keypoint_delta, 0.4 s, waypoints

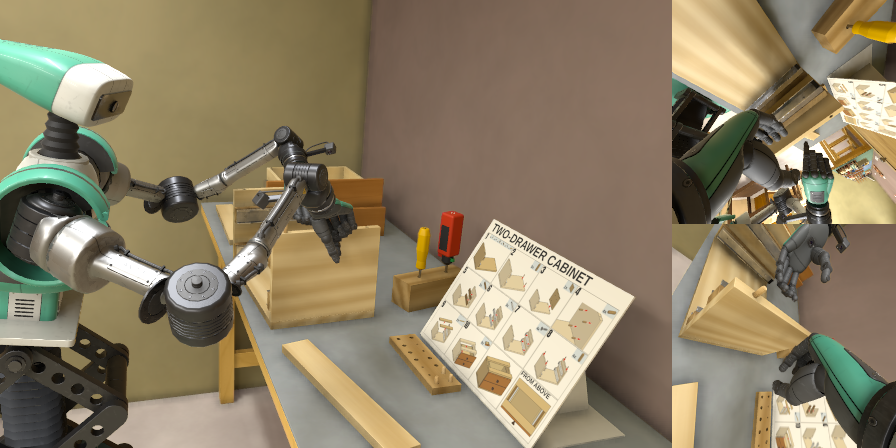R 24 441 1220, 34 94 2, 13 -6 99, 7, tips 15 31 124, 15 62 125, 6 44 74, -10 40 66, -22 39 59. L -20 382 1385, 34 1 -94, -3 -100 -2, 56, tips 15 -11 124, 21 -83 125, 4 -82 125, -13 -83 122, -27 -85 109. Base. Camera 646, 2 30 95, 100 -5 0

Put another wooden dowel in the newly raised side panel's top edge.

R620571449478501465506500464t500500500i500500500m500500499r500500500l500500500 L500500500501505500500496500t500500500i500500500m500500500r500500500l500500500 B500500500
